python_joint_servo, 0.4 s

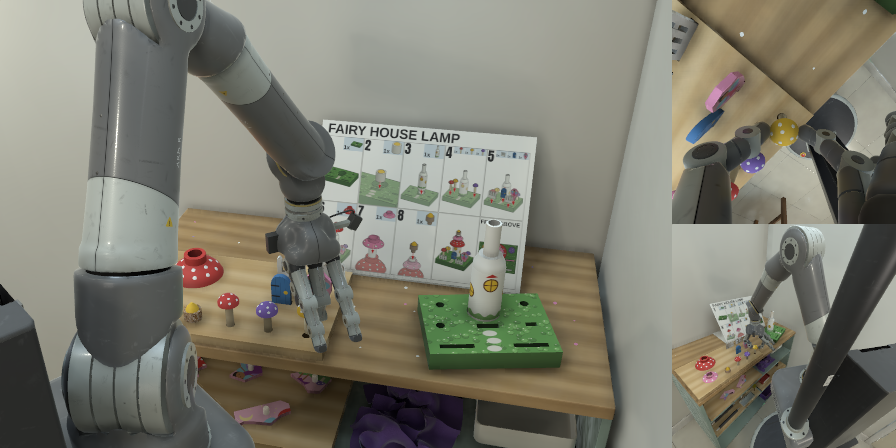R joints -47 23 -23 120 -2 47 112, 460 196 83, -1 -4 -100, -29 -96 4, 32, tips 0 -29 176, 30 120 161, 0 27 178, -30 120 161. Torso joints 771. Camera -173 -591 828, 57 65 -50, 75 -66 0
arm.servo_j([-0.822, 0.398, -0.397, 2.099, -0.030, 0.820, 1.961])
arm.gripper.move(0.032)
arm.move_thumb(0.000, -0.029, 0.176)
arm.move_index(0.030, 0.120, 0.161)
arm.move_middle(0.000, 0.027, 0.178)
arm.move_ring(-0.030, 0.120, 0.161)
torso.move(0.771)

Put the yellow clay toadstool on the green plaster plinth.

arm.servo_j([-0.687, 0.471, -0.432, 1.897, -0.042, 0.988, 1.850])
arm.gripper.move(0.017)
arm.move_thumb(0.000, -0.016, 0.173)
arm.move_index(0.030, 0.107, 0.170)
arm.move_middle(0.000, 0.011, 0.172)
arm.move_ring(-0.030, 0.108, 0.170)
